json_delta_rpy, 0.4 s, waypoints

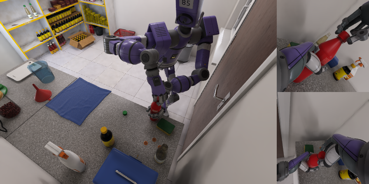R 469 -339 1081, -1 1 -100, 100 4 -1, 35, tips 15 22 124, 24 72 125, 6 71 125, -10 40 66. L 475 -376 966, 19 -97 -14, -98 -20 0, 14, tips 15 -30 122, 21 -66 123, 5 -52 124, -12 -58 120. Camera 841 -563 1632, -62 20 -76, 30 95 0

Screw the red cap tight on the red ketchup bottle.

{"right": {"position": {"x": 1.7, "y": -1.0, "z": 0.1}, "rotation": {"roll": 0.0, "pitch": -0.4, "yaw": 49.1}, "thumb": {"thumb_x": 0.1, "thumb_y": -0.1, "thumb_z": 0.0}, "index": {"index_x": 0.2, "index_y": 0.3, "index_z": -0.7}, "middle": {"middle_x": 0.0, "middle_y": -0.4, "middle_z": 0.0}, "ring": {"ring_x": 0.0, "ring_y": 0.0, "ring_z": 0.2}}, "left": {"position": {"x": 0.4, "y": 0.0, "z": -0.1}, "grip": 0.00, "thumb": {"thumb_x": 0.4, "thumb_y": -13.9, "thumb_z": -3.3}, "index": {"index_x": -0.2, "index_y": 4.2, "index_z": -0.7}, "middle": {"middle_x": -0.1, "middle_y": 4.2, "middle_z": -1.8}, "ring": {"ring_x": 0.4, "ring_y": 1.8, "ring_z": -0.5}}}
